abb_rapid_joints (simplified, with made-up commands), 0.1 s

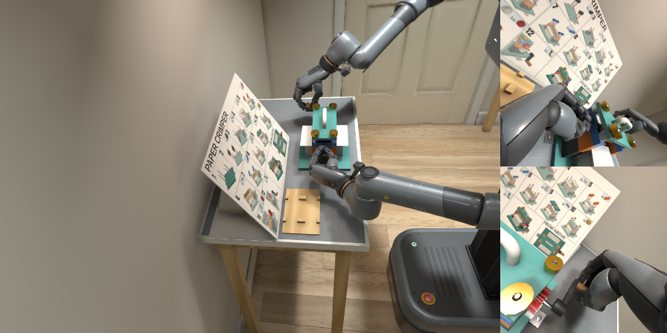R joints 20 66 -49 113 23 -47 64, 566 -247 894, 6 6 -100, 100 3 6, 11, tips 16 35 123, 25 62 123, 6 61 124, -14 43 56. L joints 3 17 -23 92 99 -33 13, 525 -20 887, -6 -100 0, -98 5 18, 0, tips 15 -41 123, 24 -52 125, 6 -50 124, -13 -41 61. Torso joints 728. Base. Camera 566 772 1609, 17 -70 -69, -99 -10 -14
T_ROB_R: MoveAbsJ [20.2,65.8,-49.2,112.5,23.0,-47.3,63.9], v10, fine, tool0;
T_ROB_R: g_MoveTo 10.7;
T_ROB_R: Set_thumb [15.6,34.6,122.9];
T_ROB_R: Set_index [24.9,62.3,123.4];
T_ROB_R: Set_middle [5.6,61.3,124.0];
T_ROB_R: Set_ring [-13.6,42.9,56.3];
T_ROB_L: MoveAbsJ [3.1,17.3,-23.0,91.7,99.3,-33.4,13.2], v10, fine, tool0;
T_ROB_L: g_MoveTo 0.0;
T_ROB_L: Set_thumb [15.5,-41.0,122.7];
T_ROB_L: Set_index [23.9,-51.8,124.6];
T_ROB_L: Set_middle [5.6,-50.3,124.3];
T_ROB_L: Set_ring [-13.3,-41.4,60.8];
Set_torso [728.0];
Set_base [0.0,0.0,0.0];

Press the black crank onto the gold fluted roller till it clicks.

T_ROB_R: MoveAbsJ [19.7,66.8,-48.8,112.6,23.5,-46.5,63.7], v60, fine, tool0;
T_ROB_R: g_MoveTo 0.0;
T_ROB_R: Set_thumb [19.9,55.8,114.9];
T_ROB_R: Set_index [24.2,55.3,121.7];
T_ROB_R: Set_middle [5.6,47.4,117.5];
T_ROB_R: Set_ring [-13.5,43.0,56.3];
T_ROB_L: MoveAbsJ [3.1,17.2,-23.1,91.7,99.3,-33.3,13.2], v10, fine, tool0;
T_ROB_L: Set_thumb [15.5,-43.6,122.4];
T_ROB_L: Set_index [23.9,-49.7,124.0];
T_ROB_L: Set_middle [5.6,-48.7,124.3];
T_ROB_L: Set_ring [-13.4,-41.4,60.7];
